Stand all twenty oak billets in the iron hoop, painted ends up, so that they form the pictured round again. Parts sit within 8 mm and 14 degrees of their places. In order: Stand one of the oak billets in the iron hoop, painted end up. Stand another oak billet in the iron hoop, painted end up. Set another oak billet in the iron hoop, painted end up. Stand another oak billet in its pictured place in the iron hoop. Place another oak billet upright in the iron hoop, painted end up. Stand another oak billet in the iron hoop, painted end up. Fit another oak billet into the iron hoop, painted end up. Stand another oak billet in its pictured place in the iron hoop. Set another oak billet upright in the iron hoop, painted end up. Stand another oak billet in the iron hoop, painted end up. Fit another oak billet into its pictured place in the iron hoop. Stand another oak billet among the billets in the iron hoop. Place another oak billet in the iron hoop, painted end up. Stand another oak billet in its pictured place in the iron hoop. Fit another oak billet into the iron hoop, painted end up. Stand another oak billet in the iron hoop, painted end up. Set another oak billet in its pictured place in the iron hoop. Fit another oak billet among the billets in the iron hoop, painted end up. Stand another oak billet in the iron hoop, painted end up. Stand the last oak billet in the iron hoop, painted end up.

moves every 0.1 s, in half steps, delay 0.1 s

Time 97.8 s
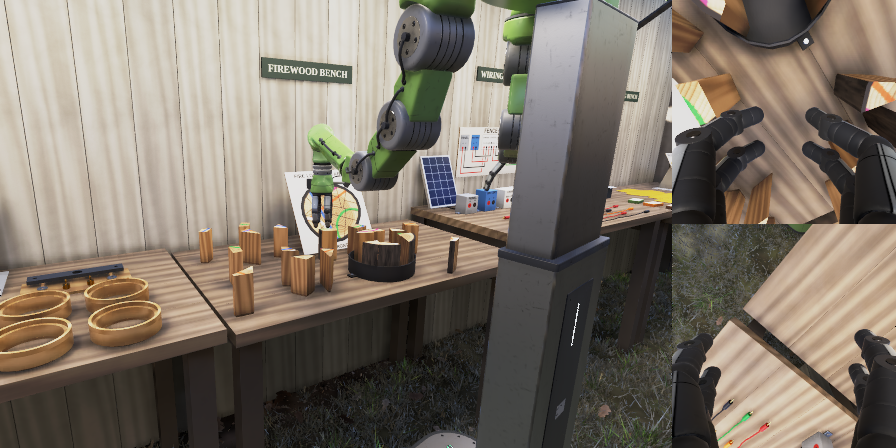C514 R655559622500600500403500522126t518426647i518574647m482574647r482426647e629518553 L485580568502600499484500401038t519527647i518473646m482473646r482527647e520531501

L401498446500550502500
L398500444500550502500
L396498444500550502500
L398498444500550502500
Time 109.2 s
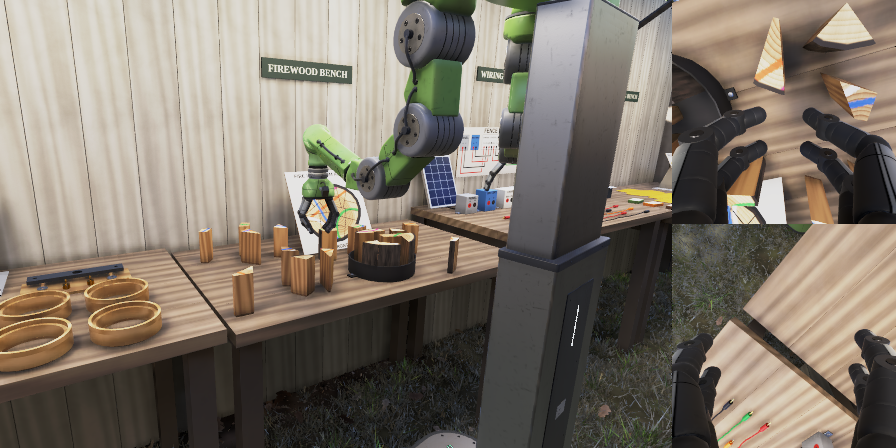C514 R655559622500600500403500522126t518426647i518574647m482574647r482426647e629518553 L482581548501600501409501458033t519524646i518476646m482476646r482525647e523534486

L423518461498438502500
L452520474498460502500
L478518485500482502500
L493510493500494502500
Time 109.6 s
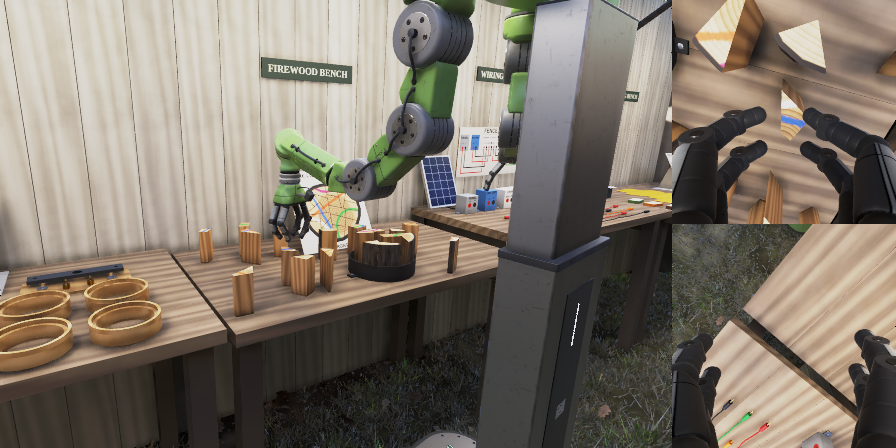C514 R655559622500600500403500522126t518426647i518574647m482574647r482426647e629518553 L467584541501600500433500426033t519524646i518476646m482476646r482525647e519534485

hold
hold
L500500498
L500502498
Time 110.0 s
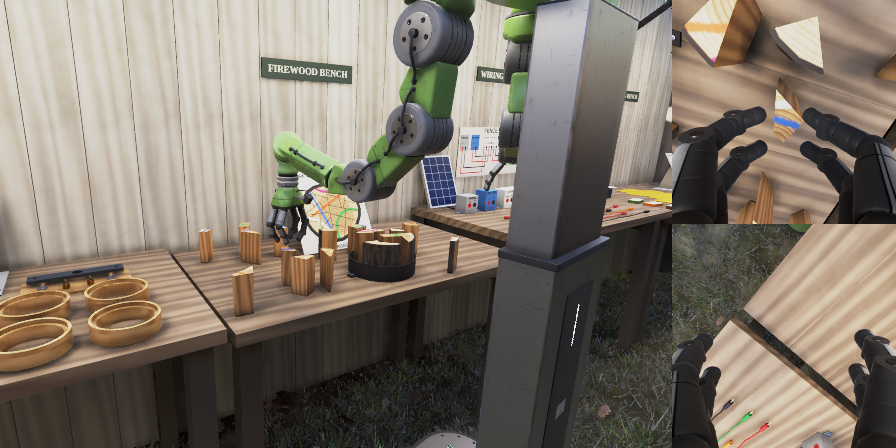C514 R655559622500600500403500522126t518426647i518574647m482574647r482426647e629518553 L467585541500600500434500425033t519524646i518476646m482476646r482525647e519535485

L500510498
L500520498
L500528498
L500530498
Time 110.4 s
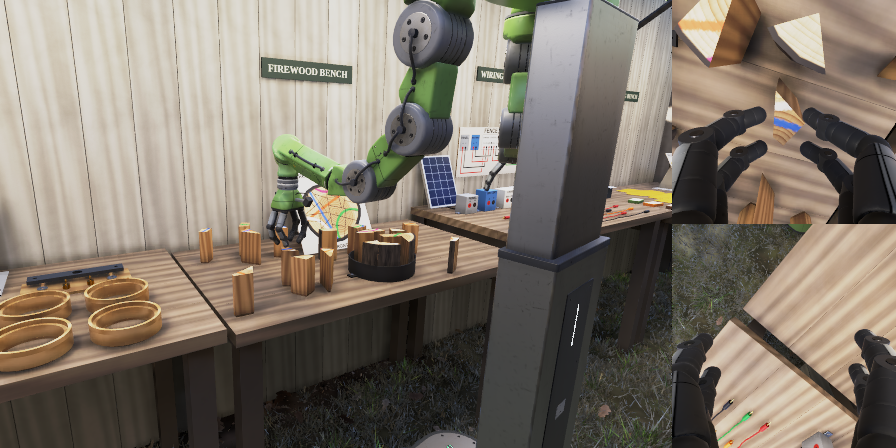C514 R655559622500600500403500522126t518426647i518574647m482574647r482426647e629518553 L467589541500600500434500425033t519524646i518476646m482476646r482525647e519536485

L500526498
L500520498t500498500i500502500m500502500r500497500
L500510498t500495500i500504500m500504500r500495500
L502502498m500505500
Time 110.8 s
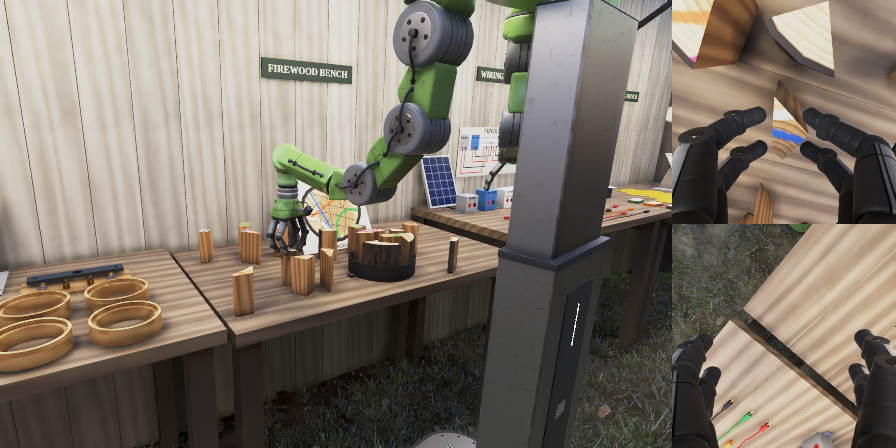C514 R655559622500600500403500522126t518426647i518574647m482574647r482426647e629518553 L467594541500600500434500425031t519523646i518476646m482477646r482523647e519536485

Lt500496500i500504500m500504500r500495500
Lt500496500i500504500m500504500r500495500
Lt500496500i500504500m500505500r500495500
Lt500496500i500504500m500500501r500500499
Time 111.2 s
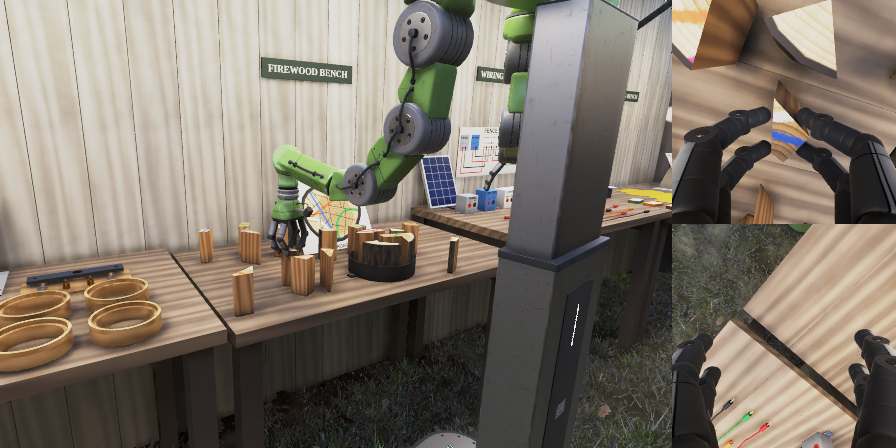C514 R655559622500600500403500522126t518426647i518574647m482574647r482426647e629518553 L467594541500600500434500425021t519518646i518481646m482481647r482519647e519537485

Lt500496500i500504500m500499500r500501499
Lt500496498i500506498m500508497r500491497
Lt500492496i500512495m500516494r500483495
Lt500491496i500514494m500518493r500482494
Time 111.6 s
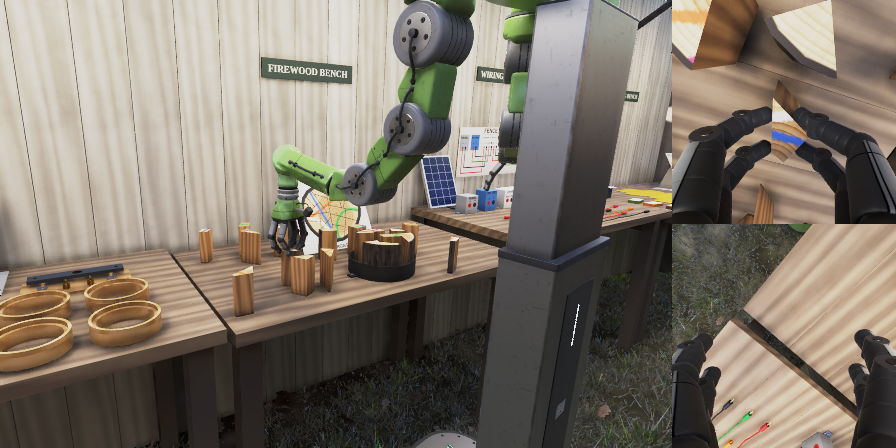C514 R655559622500600500403500522126t518426647i518574647m482574647r482426647e629518553 L467594541500600500434500425016t519515646i518483646m482482647r482518646e519537485

Lm500516494r500484494
Lm500516494
hold
hold
L500482496
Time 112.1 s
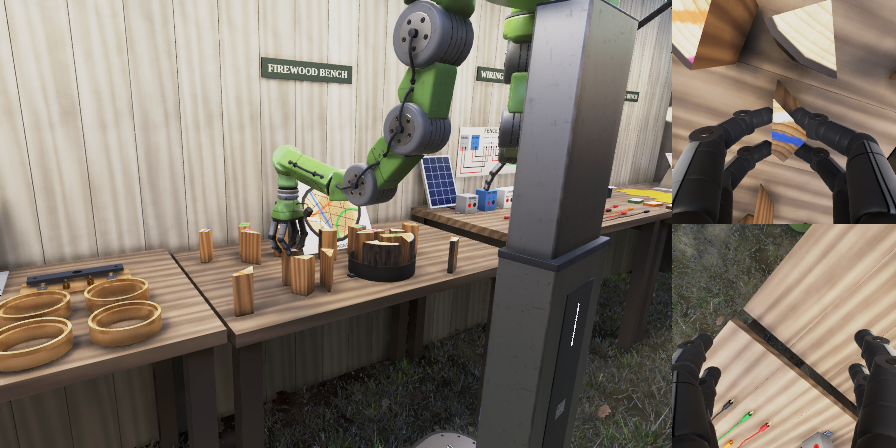C514 R655559622500600500403500522126t518426647i518574647m482574647r482426647e629518553 L467594541500600500434500425014t519514646i518484646m482483646r482517646e519537485

L500458496
L500418498
L502384500i500513495m500517493r500483494
L510372503500504500500t499490496i500516494m500519492r500481492
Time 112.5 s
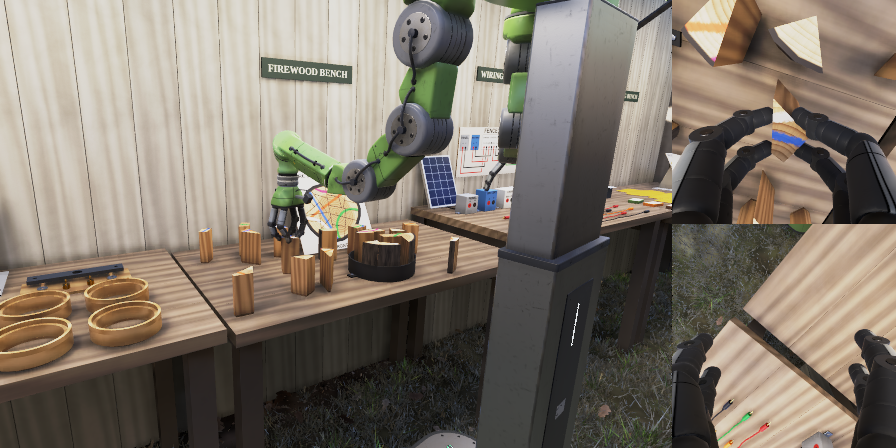C514 R655559622500600500403500522126t518426647i518574647m482574647r482426647e629518553 L467578541499600500434500425014t519514646i518484646m482483646r482517646e518533486

L527382509500512498500t499489495i500518493m500521491r500479491
L559420521500526498500t499488495i500519492m500522491r500478491
L591460535498542498500i500518492
L614486542498552500500
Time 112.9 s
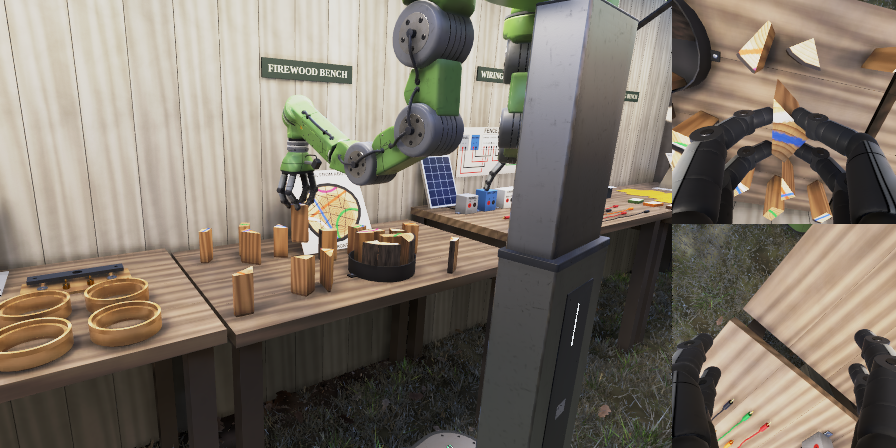C514 R655559622500600500403500522126t518426647i518574647m482574647r482426647e629518553 L479560546500600500421500439013t519514646i518485645m482483646r482517646e522524487

L627496547500558500500
L629498547500562498500
L629498547500562498500
L629500547500562498500
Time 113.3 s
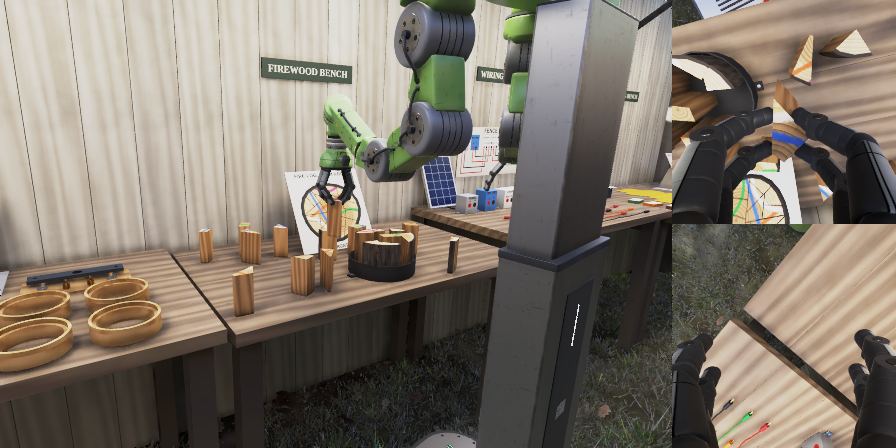C514 R655559622500600500403500522126t518426647i518574647m482574647r482426647e629518553 L507560556499600500402499480013t519514646i518485645m482483646r482517646e533524488

L627500547500560498500
L614500542502554498500
L597502534502546498500
L563508520502530498500
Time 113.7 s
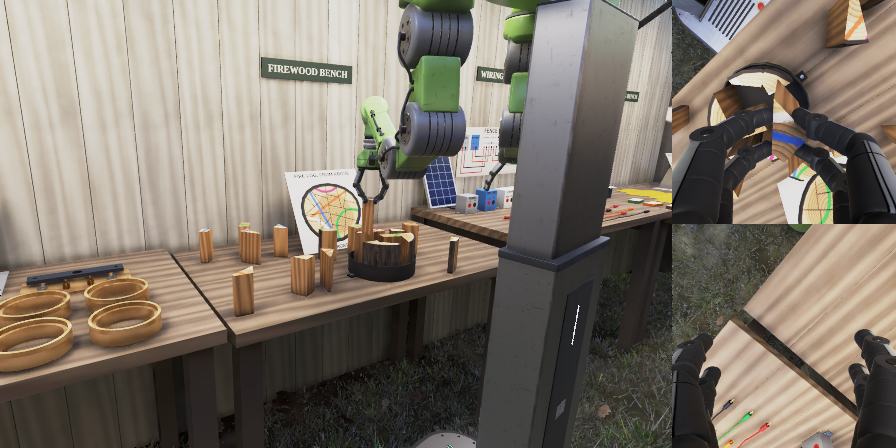C514 R655559622500600500403500522126t518426647i518574647m482574647r482426647e629518553 L532560566499600500402499521013t519514646i518485645m482483646r482517646e540523493

L531514508502516498500
L510508501
hold
hold
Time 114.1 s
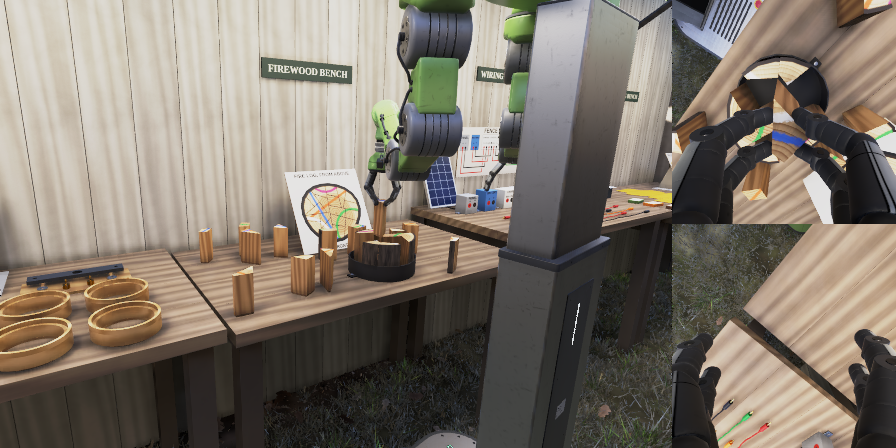C514 R655559622500600500403500522126t518426647i518574647m482574647r482426647e629518553 L536562568500600500404500528013t519514646i518485645m482483646r482517646e541524494

hold
L502502498500502502500
L500508498502502502500
L500514496
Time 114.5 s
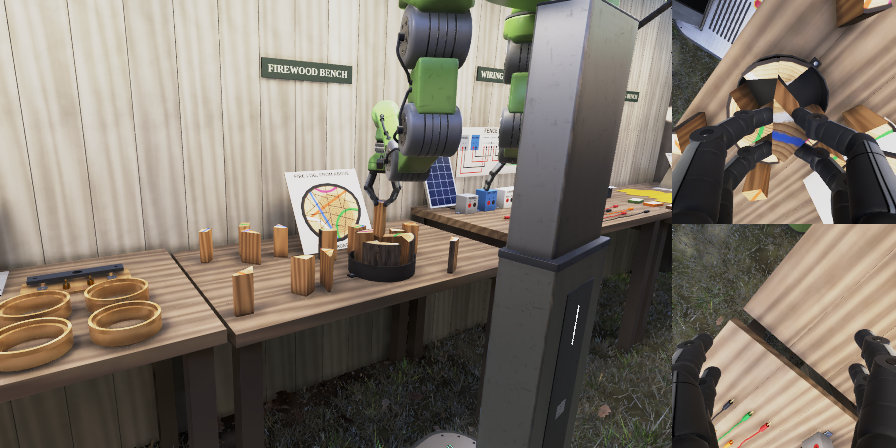C514 R655559622500600500403500522126t518426647i518574647m482574647r482426647e629518553 L536563568499600501404499529013t519514646i518485645m482483646r482517646e541525494

L500518496e501506496
L500526496e502506498
L500534498e501510494
Re500498502 L500542498e501520494
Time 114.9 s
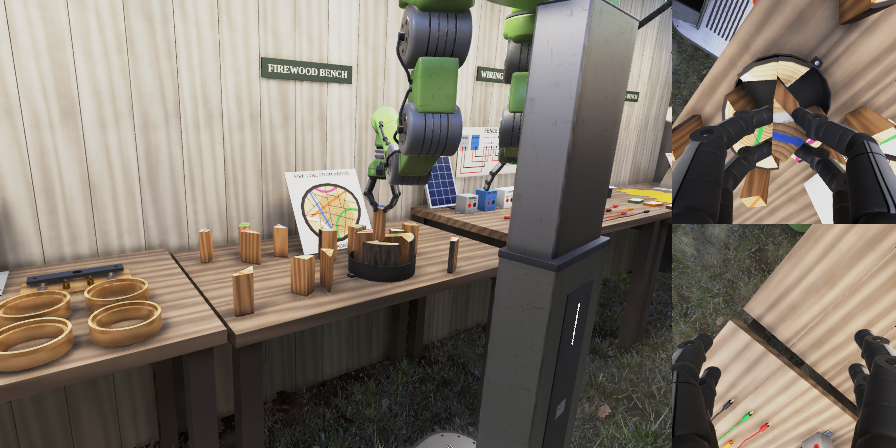C514 R655559622500600500403500522126t518426647i518574647m482574647r482426647e629518553 L536569568499600501404499529013t519514646i518485645m482483646r482517646e541527492

L500548496
L500550496
L500546498
L501546496502504500500
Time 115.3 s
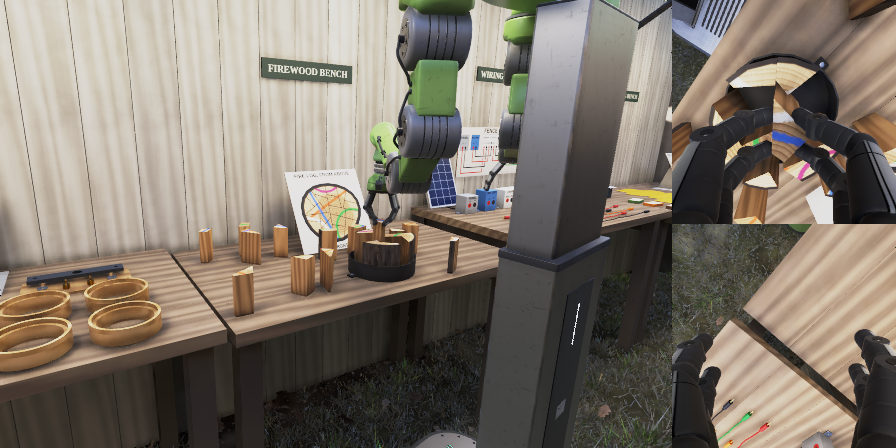C514 R655559622500600500403500522126t518426647i518574647m482574647r482426647e629518553 L536580568499600501404499529013t519514646i518485645m482483646r482517646e541532491

L503546494500506500500
L503538494500506500500
L501526496502506500500
L500516496
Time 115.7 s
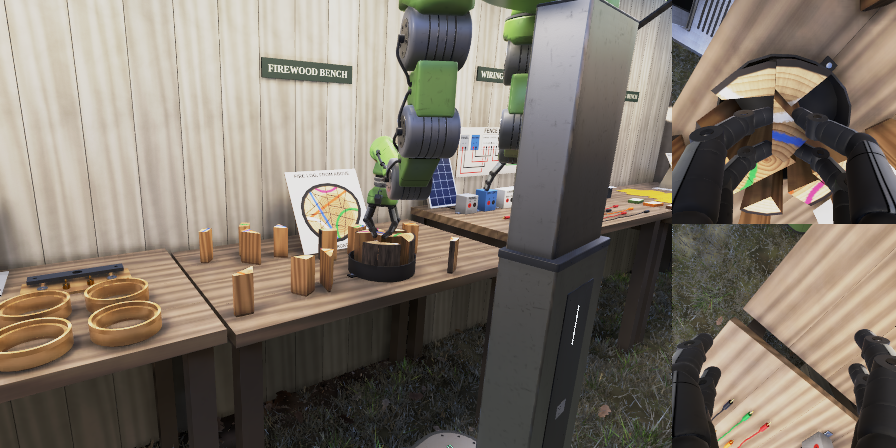C514 R655559622500600500403500522126t518426647i518574647m482574647r482426647e629518553 L537589567500600501406499533013t519514646i518485645m482483646r482517646e542535490

L500508496t499491497i500514495m500517494r501483494
L500502498t500497499i500505498m500506498r500494498
Lt500501500i500499500m500499500r500501500
Lt500501500i500499500m500499500r500501500
L500498496t500502500i500498500m500498500r500501500
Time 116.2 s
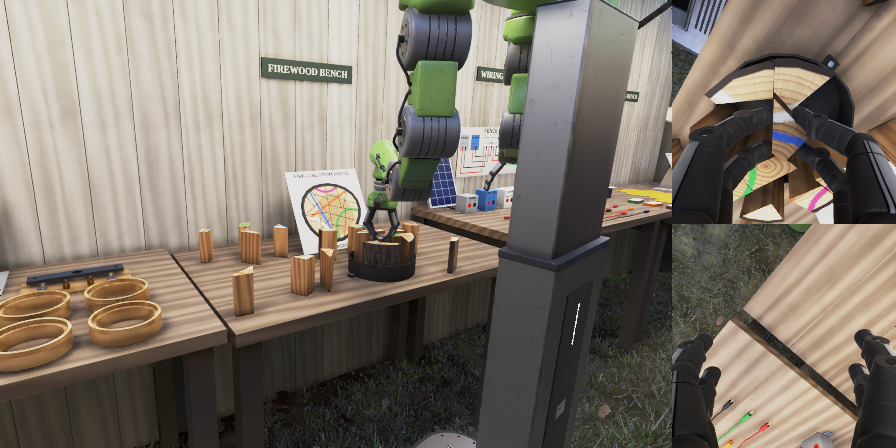C514 R655559622500600500403500522126t518426647i518574647m482574647r482426647e629518553 L537591567500600501406499534017t519516646i518483646m482482647r482519647e542535489

Lt500502500i500498500m500498500r500502500
Lt500506500i500495500m500495500r500505500
Lt500506500m500496500
Li500496501m500497500
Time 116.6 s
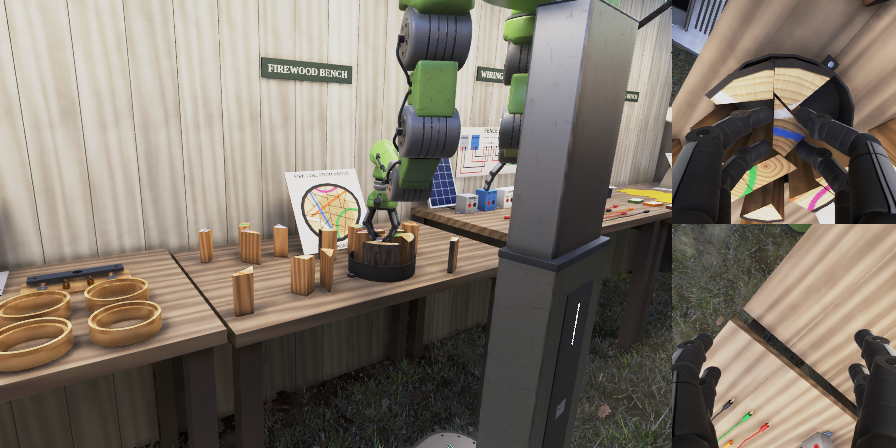C514 R655559622500600500403500522126t518426647i518574647m482574647r482426647e629518553 L537590567500600501406499534024t519520646i518480646m482478647r482522647e542535489

Lt499503501
Lm500499500
Lt500501500i500499500
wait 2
L500480498
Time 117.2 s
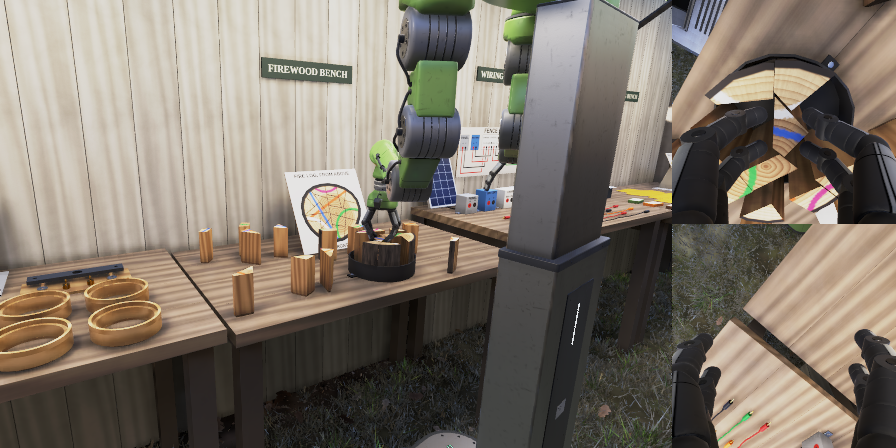C514 R655559622500600500403500522126t518426647i518574647m482574647r482426647e629518553 L537590567500600501406499534032t519524646i518476647m482476647r482524647e542535489

L498460496
L487452492
L472456483500502500500
L442472469498506500500
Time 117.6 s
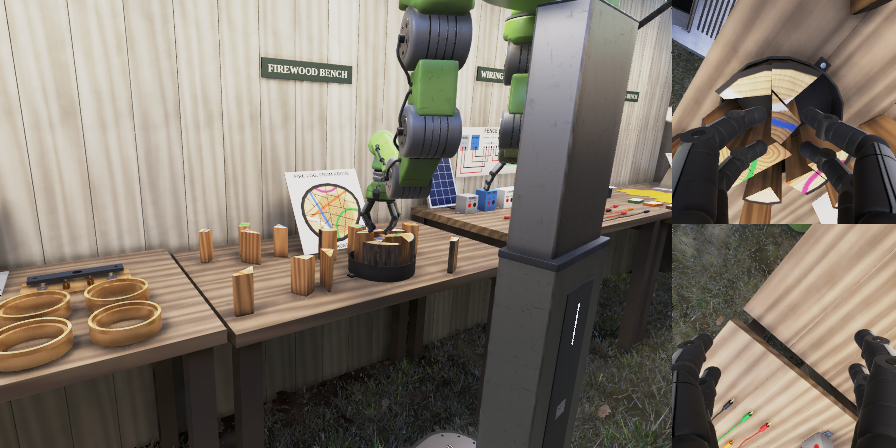C514 R655559622500600500403500522126t518426647i518574647m482574647r482426647e629518553 L534581565500600502406499534032t519524646i518476647m482476647r482524647e541533489

L412490454498506500500
L394500441500506500500
L385500432500508500500
L386498427498508502500
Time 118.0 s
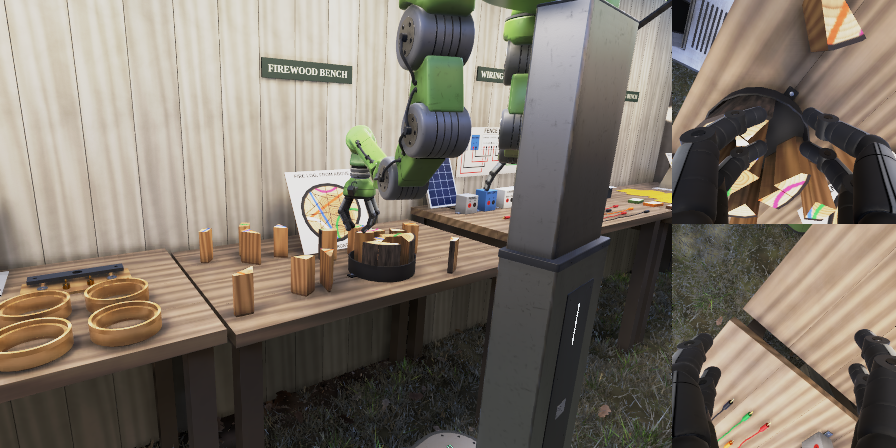C514 R655559622500600500403500522126t518426647i518574647m482574647r482426647e629518553 L511580554500600502408500539032t519524646i518476647m482476647r482524647e536533481

L388500425498506502500
L389500419498506502500
L393498416
L394500412498504502500
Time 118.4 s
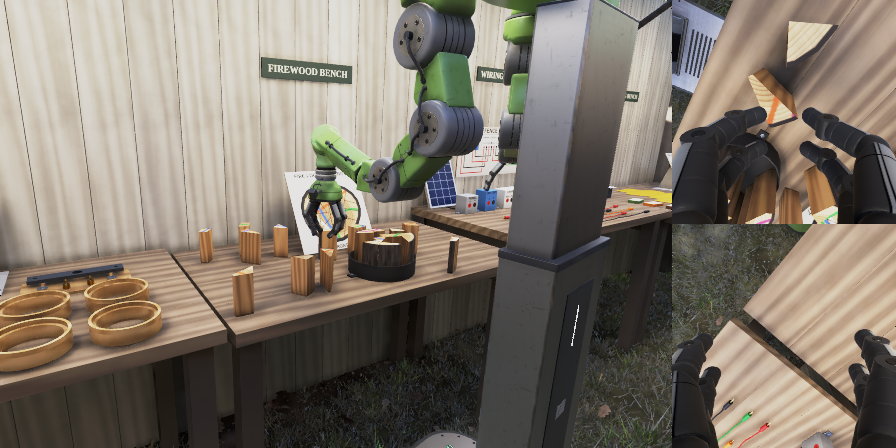C514 R655559622500600500403500522126t518426647i518574647m482574647r482426647e629518553 L487580537500600501410499543032t519524646i518476647m482476647r482524647e532532475

L396500410498506500500
L400500406498506500500
L401500403498504502500
L405500399498506502500
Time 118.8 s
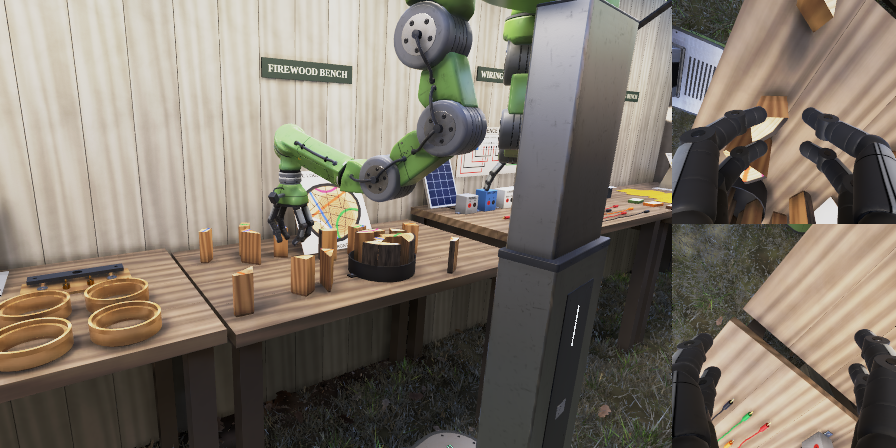C514 R655559622500600500403500522126t518426647i518574647m482574647r482426647e629518553 L465580517501600501411500547032t519524646i518476647m482476647r482524647e526531471

L411500398498506502500
L422508407498506502500
L436518421498506502500
L457522447498504502500
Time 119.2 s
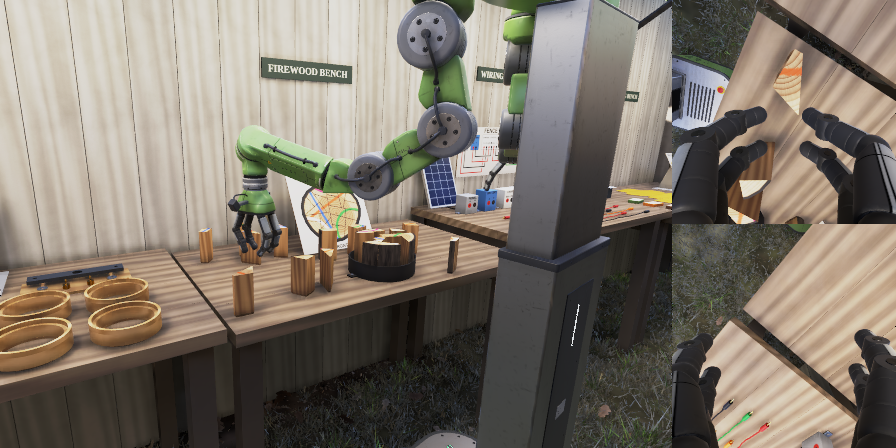C514 R655559622500600500403500522126t518426647i518574647m482574647r482426647e629518553 L448582497500600500414500551032t519524646i518476647m482476647r482524647e519530468

L480520472
L493512489
hold
hold
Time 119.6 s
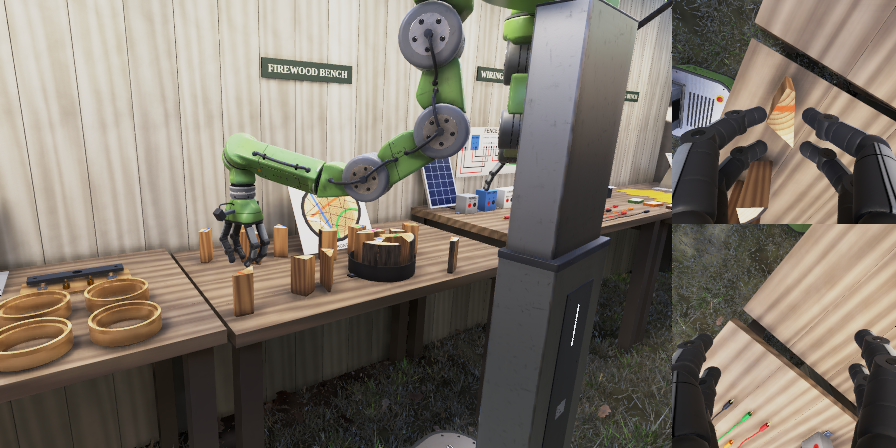C514 R655559622500600500403500522126t518426647i518574647m482574647r482426647e629518553 L445585494500600500414500551032t519524646i518476647m482476647r482524647e518530468

hold
hold
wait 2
L502500500
hold
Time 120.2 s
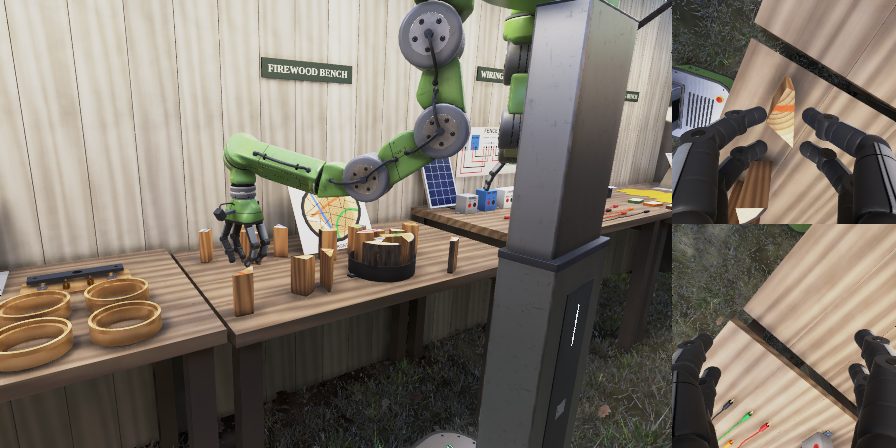C514 R655559622500600500403500522126t518426647i518574647m482574647r482426647e629518553 L445585494500600500414500551032t519524646i518476647m482476647r482524647e518530468

L502500498
hold
hold
L500510498500502500500
L498522498
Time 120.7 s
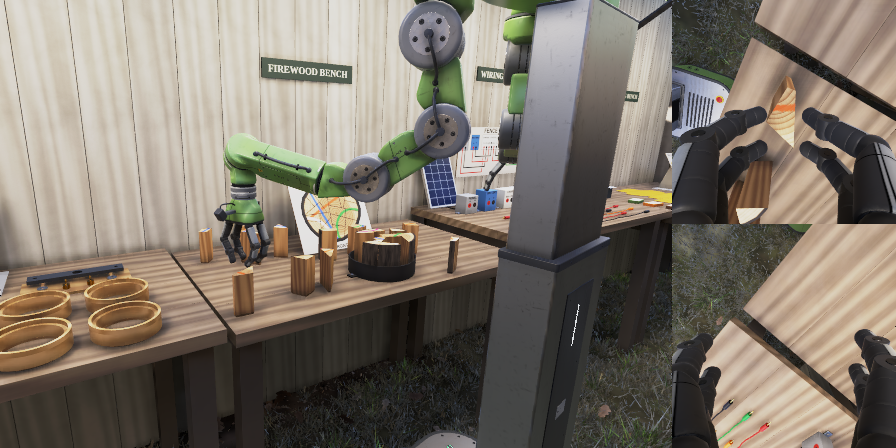C514 R655559622500600500403500522126t518426647i518574647m482574647r482426647e629518553 L445586494500600500414500552032t519524646i518476647m482476647r482524647e518531468

L500530498
L500530498
L500526498502500500500
L502520498t500498500i500503500m500503500r500496500
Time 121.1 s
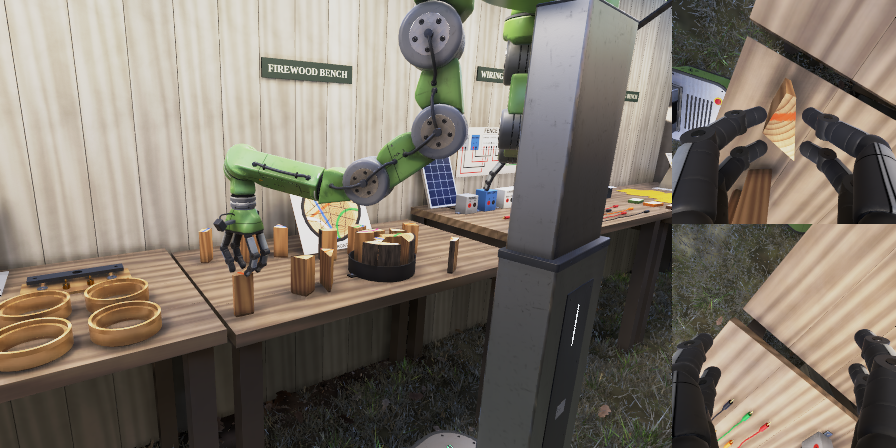C514 R655559622500600500403500522126t518426647i518574647m482574647r482426647e629518553 L445593494500600500415500552032t519524646i518476647m482476647r482524647e518533468

L502512498t500496500i500505500m500505500r500494500
Lt500496500i500505500m500505500
Lt500496500i500505500m500505500r500494500
Lt500496500i500505500m500505500r500494500
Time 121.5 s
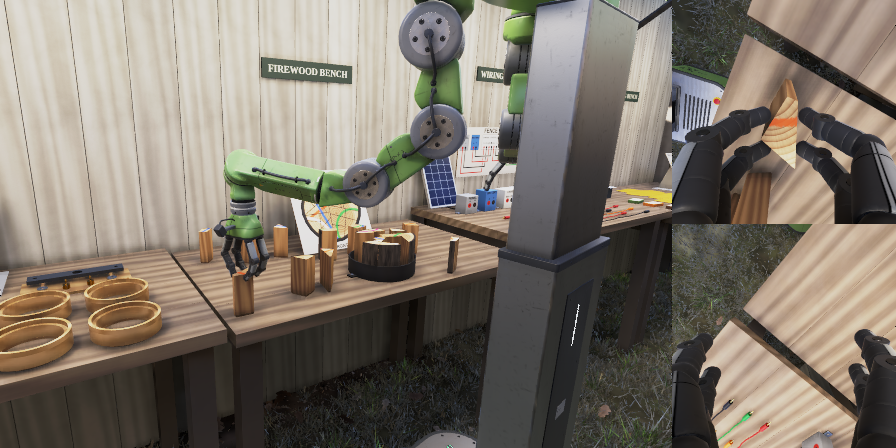C514 R655559622500600500403500522126t518426647i518574647m482574647r482426647e629518553 L445594494500600500415500552023t519520646i518481647m482481647r482519647e518533468

Lt500496500i500505500m500505500r500494499
Lt499500500i500501499m500502499r500498499
Lt500495498i500509496m500509496r500490496
Lt500489495i500517492m500517492r500482492
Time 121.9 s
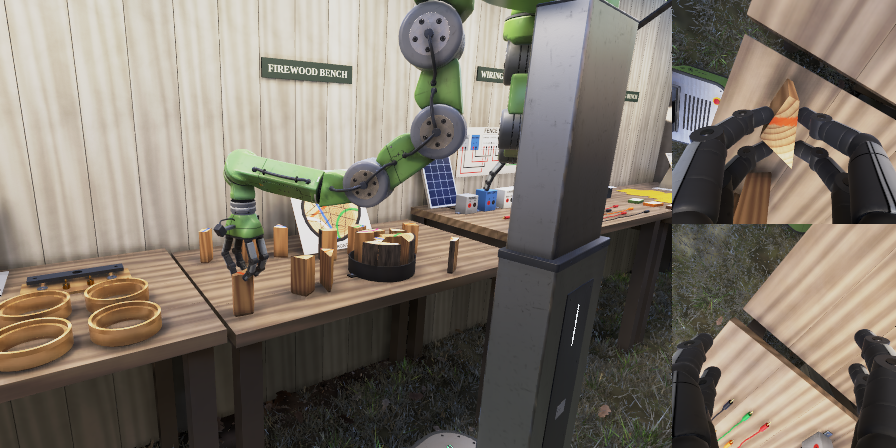C514 R655559622500600500403500522126t518426647i518574647m482574647r482426647e629518553 L445594494500600500415500552020t518518647i518483646m482483647r482516647e518533468

Lt500485494i500522491m500522491r500478490
Lm500520491
Li500520492m500520492
hold
